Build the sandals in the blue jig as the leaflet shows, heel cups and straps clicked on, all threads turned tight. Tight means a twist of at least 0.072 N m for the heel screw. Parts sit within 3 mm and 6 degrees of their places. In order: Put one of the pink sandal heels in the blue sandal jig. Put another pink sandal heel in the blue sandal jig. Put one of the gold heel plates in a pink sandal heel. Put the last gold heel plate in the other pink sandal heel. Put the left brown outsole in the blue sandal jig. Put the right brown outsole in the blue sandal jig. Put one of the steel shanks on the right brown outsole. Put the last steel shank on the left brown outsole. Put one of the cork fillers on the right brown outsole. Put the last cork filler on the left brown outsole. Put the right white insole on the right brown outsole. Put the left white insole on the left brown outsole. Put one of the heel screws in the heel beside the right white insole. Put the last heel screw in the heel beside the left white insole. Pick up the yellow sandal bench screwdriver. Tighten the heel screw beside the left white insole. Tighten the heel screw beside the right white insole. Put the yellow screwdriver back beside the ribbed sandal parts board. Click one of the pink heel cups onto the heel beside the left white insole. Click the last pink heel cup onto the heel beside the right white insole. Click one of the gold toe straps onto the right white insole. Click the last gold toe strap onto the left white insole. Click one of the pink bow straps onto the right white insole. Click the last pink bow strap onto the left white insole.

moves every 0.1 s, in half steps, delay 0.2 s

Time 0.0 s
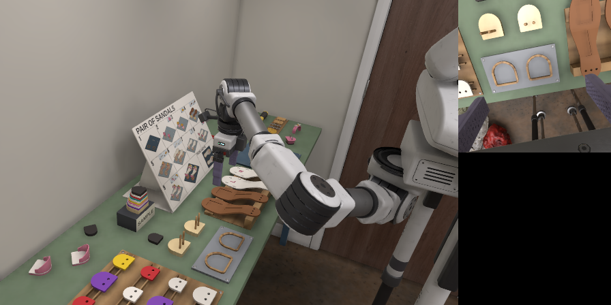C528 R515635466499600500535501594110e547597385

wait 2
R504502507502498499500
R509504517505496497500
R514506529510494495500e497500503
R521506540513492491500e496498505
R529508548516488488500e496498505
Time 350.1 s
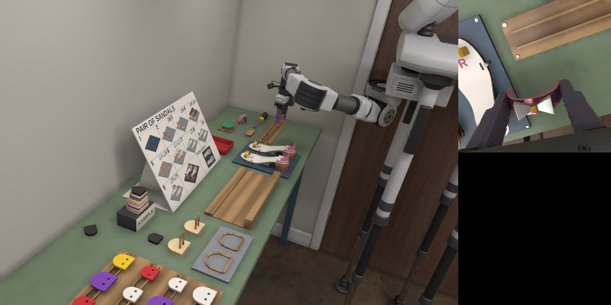C528 R578664638499600501548500588056e582601550

R437518423499490502500
R448542436500492500500
R465562456500494500500
R485566479e503526490
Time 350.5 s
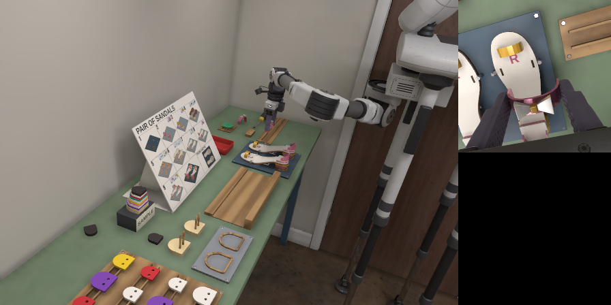C528 R565667621499600501541500591056e590604536

R497554495e495522503
R502536501e494518505
R499522502e498508501
R500512500e500504500
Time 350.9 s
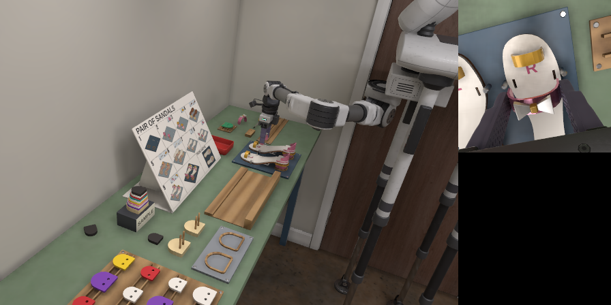C528 R561679617499600500539500592056e591610532

hold
hold
hold
hold
R500506500498498499500
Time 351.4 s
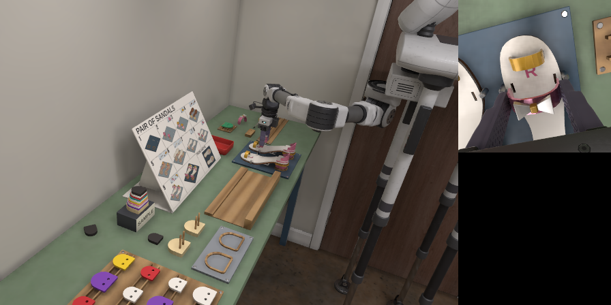C528 R561681617498600501539500592056e591612532

R501512498
R501516498499498502500
R500514500
R502508501500500500500
R500504500
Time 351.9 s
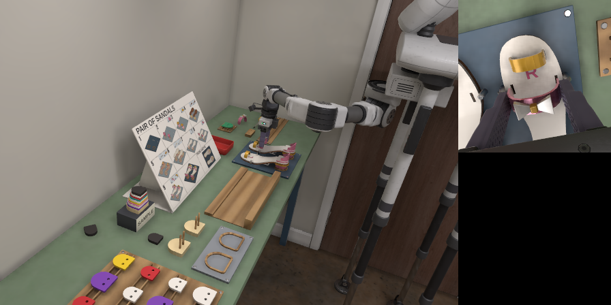C528 R561683617498600500538501592056e591613532

hold
hold
hold
R499504502
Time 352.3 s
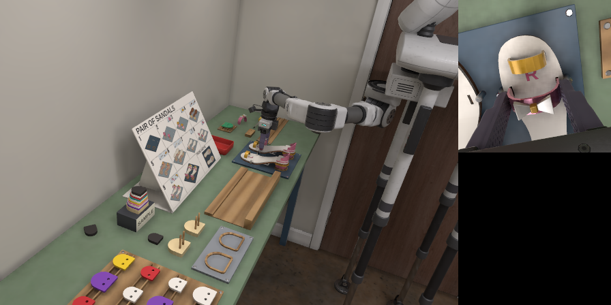C528 R561685617498600500538501593056e591613532

R499506502
R500510500
R500510500
R500510500
R500516500
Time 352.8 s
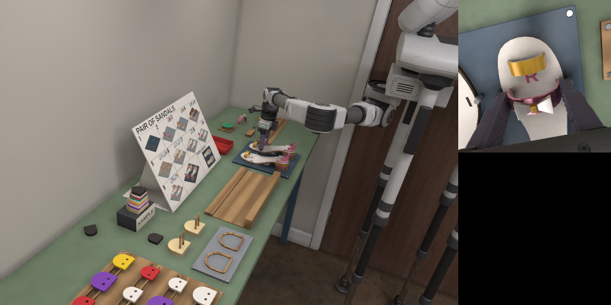C528 R561686617498600500538501592056e590614533

R500520500
R500524500
R500528500
R500532500
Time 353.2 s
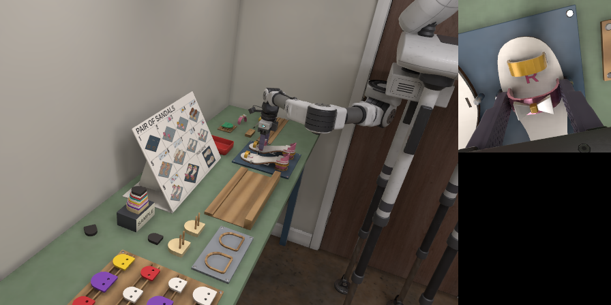C528 R561686617498600500538501592056e590614533

R500536500
R500540500
R498504501
hold
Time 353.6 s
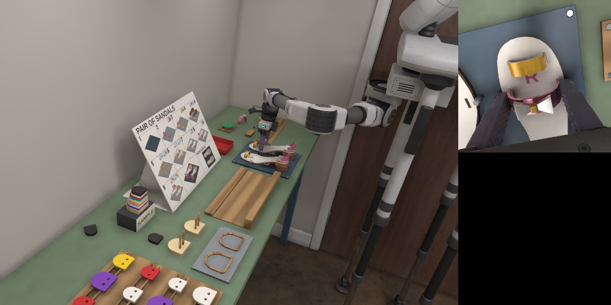C528 R561686617498600501538500592056e590615533

R499504502
hold
hold
hold
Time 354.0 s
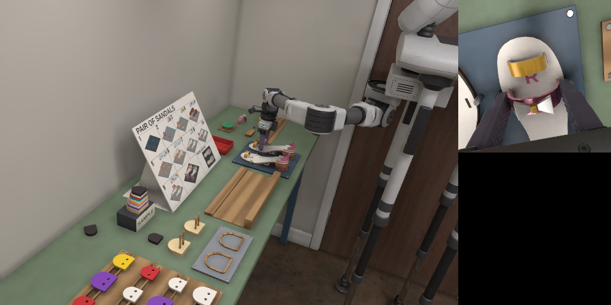C528 R561686617498600500538501593056e590615533

R502500501
R502494501
hold
hold
hold
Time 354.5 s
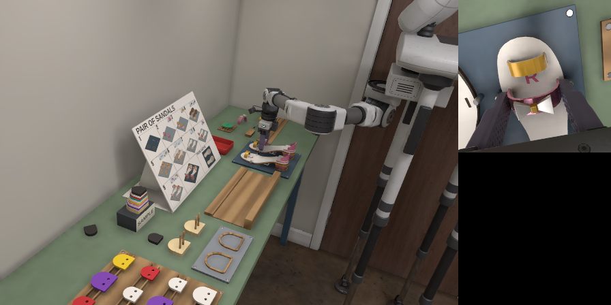C528 R561686617498600500538501592056e590615532

R500502500
R500504500501500498500
hold
hold
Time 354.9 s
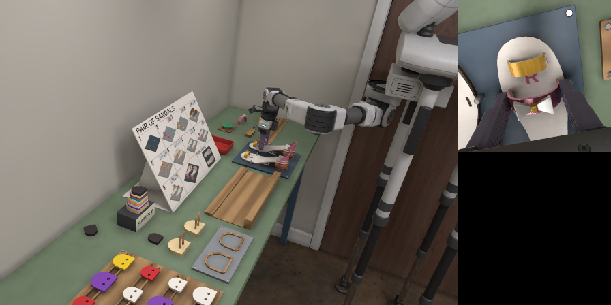C528 R561686617498600500538501592056e590615533

R500500500
hold
R500500500501500498516
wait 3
R500498500
